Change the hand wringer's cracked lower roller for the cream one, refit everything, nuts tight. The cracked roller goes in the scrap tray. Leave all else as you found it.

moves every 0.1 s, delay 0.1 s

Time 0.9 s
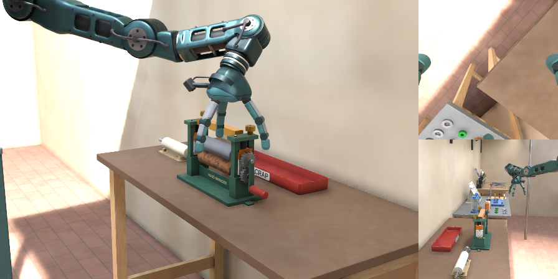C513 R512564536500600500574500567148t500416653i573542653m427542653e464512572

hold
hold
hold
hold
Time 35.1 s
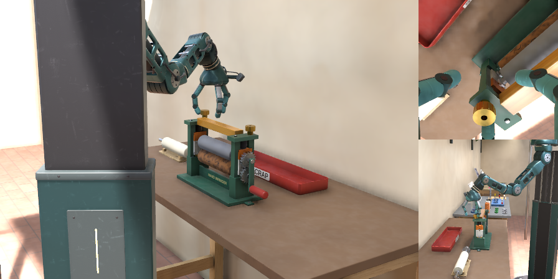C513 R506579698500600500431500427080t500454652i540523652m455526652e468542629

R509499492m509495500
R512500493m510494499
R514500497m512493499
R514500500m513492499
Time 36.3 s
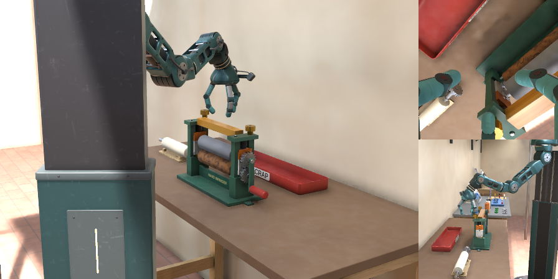C513 R515579700500600500431500427071t500454652i540523652m466520652e473537630

R491501508m491505501
R489501506m490506501
R487501503m489506501
R486501499m488507501
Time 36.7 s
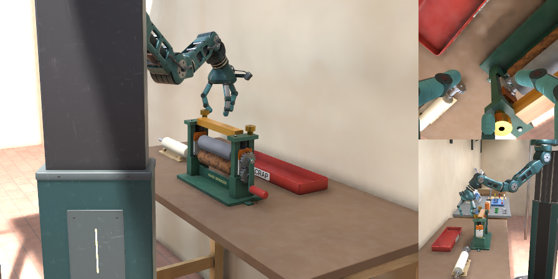C513 R512579704500600501431500428072t500454652i540523652m464521652e472536632

R486501496
R487501493m491505500
R484501491m495503500
R482500493m502499500
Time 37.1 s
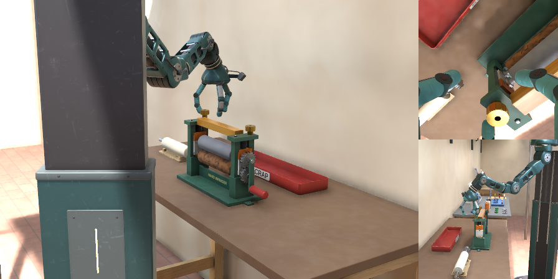C513 R507579703500600500431500428081t500454652i540523652m453527653e469538632

R488500497m506497500
Rm507496500
hold
hold
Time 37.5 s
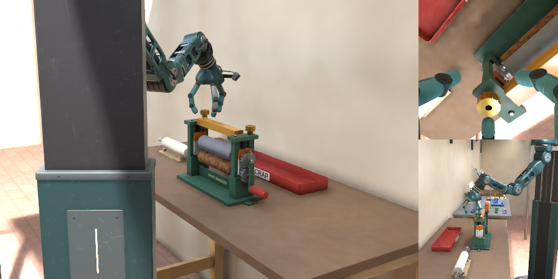C513 R502579701500600500431500427077t500454652i540523652m458524653e466541630

R494500501t500503500i498499500m502499500
R488500502500502500500t500505500i496498500m504497500
R489500502500515500500
R493500501500528500500t500505500i496498500m505497500
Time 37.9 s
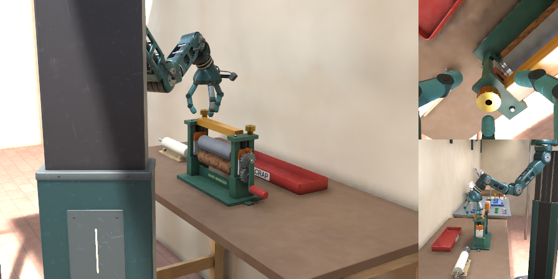C513 R499579702500600500428500430071t500457652i538522652m461522653e465541630

R497500501499534500500t500505500i496498500m505497500
R499500501499535500500i496498500m505497500
R500499500500535499500t500505500i496498500m505497500
R500499500500533499500t500504500i496498500m505497500
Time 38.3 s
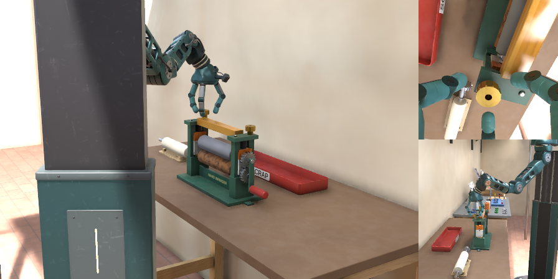C513 R498579702500600500404500474060t500462652i534519652m467519653e462537635

R500499500500521500500t500504500i496498500m505497500
R500499500500507500500t500504500i496498500m505497500
R500500500t500504500i496498500m505497500
Rt500504500i496498500m505497500
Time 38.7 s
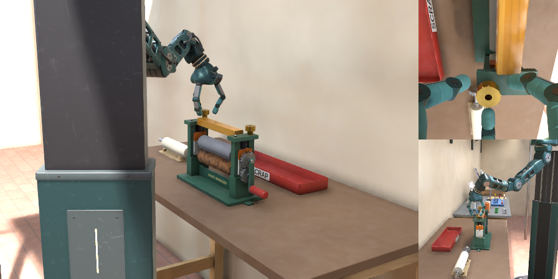C513 R498579702500600500400500499049t500467652i529517652m472516653e462532639

Rt500504500i496498500m505497499
Rt500504500i496498500m505497499
Rt500504500i496498500m505497500
Rt500504500i496498500
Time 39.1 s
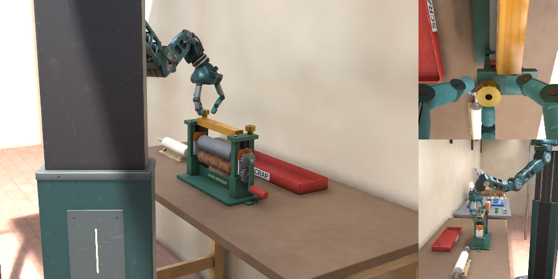C513 R498579702500600500400500498038t500472652i525515652m478513652e462532639

Rt500504500i496498500m503498500
Rt500504500i496498500m504498500
Rt500504500i496498500m505497500
Rt500504500i496498500m501500500
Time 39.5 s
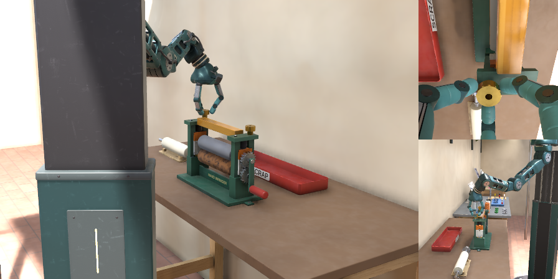C513 R498579702500600500400500498029t500477652i521512652m481511653e462532639

Rt500504500i496498500
R500500499500498500500t500499500i499500500m502499499
R500500500500487500500t500505498i493496497m510494496
R500501500500475500500t500509496i488493494m516491493
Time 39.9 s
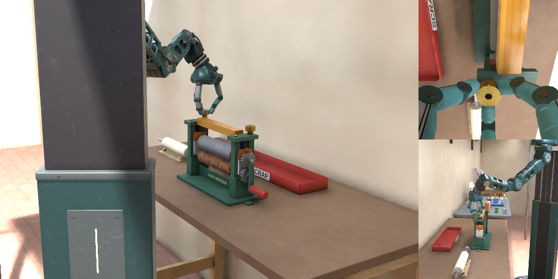C513 R498579702500600500400500495027t500479653i519511653m481511653e462532639

R501500499500469500500t500511495i486492492m516491492
R501500499500468500500t500512494i484491491m517490491
R501500499500469500500t500514494i483490491m518489490
R501499500500469500500t500515493i482489490m520488488
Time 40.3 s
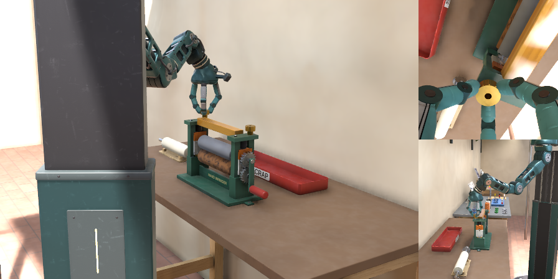C513 R498579702500600500413500451023t500480652i518510652m484509652e462538634

R501499500500468500500
R501499499500470500500
R501496500501481500500
R501494500
